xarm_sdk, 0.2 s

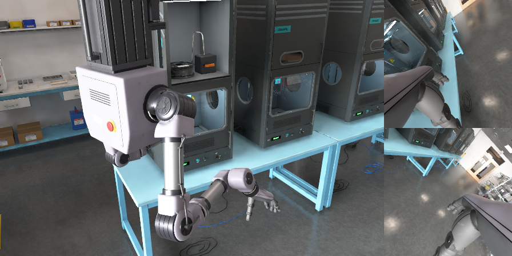R 334 -365 1141, -2 -8 -100, 97 -23 0, 96, tips 15 -12 123, 26 105 124, 5 106 125, -16 106 122, -40 102 103. L 500 297 1092, -5 0 -100, -100 -7 5, 96, tips 15 12 123, 26 -105 124, 5 -106 125, -16 -106 122, -40 -102 103. Base. Camera -572 -889 1942, 66 64 -39, 69 -72 -3
right.set_servo_cartesian([334.3, -365.4, 1140.8, -179.8, 4.8, 77.0])
right.set_gripper_position(850)
right.move_thumb(15.0, -12.1, 123.0)
right.move_index(25.9, 105.5, 124.4)
right.move_middle(5.0, 106.3, 125.3)
right.move_ring(-16.1, 106.2, 121.7)
right.move_little(-39.7, 102.0, 103.2)
left.set_servo_cartesian([499.6, 297.4, 1092.1, 177.2, 0.2, -86.0])
left.set_gripper_position(850)
left.move_thumb(15.0, 12.0, 123.1)
left.move_index(25.9, -105.4, 124.4)
left.move_middle(5.0, -106.2, 125.3)
left.move_ring(-16.1, -106.3, 121.7)
left.move_little(-39.7, -102.0, 103.2)
base.move(0.0, 0.0, 0.0)

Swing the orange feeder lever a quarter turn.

right.set_servo_cartesian([336.0, -365.7, 1141.4, -179.9, 4.7, 77.1])
right.move_thumb(15.0, -12.0, 123.1)
right.move_index(25.9, 105.4, 124.4)
right.move_ring(-16.1, 106.2, 121.8)
left.set_servo_cartesian([501.4, 297.2, 1092.9, 177.2, 0.3, -86.0])
base.move(26.2, -22.5, 3.8)
